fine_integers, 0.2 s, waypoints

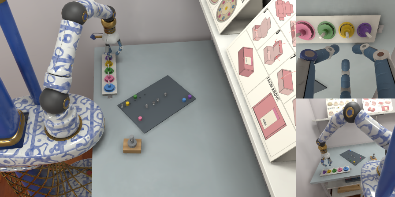R 281 482 97, 0 1 -100, 51 86 1, 30, tips 0 -23 147, 20 12 147, -20 11 146. Base. Camera 337 -819 1220, 7 65 -76, 99 -10 0
28134,48185,9727,8382,30275,107,3009,0,-2289,14695,2005,1191,14664,-1996,1126,14646,0,0,0

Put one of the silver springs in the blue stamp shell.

30855,42478,9299,8773,30148,-31,3027,0,-2287,14700,1988,1192,14668,-2065,1140,14645,-3,0,3
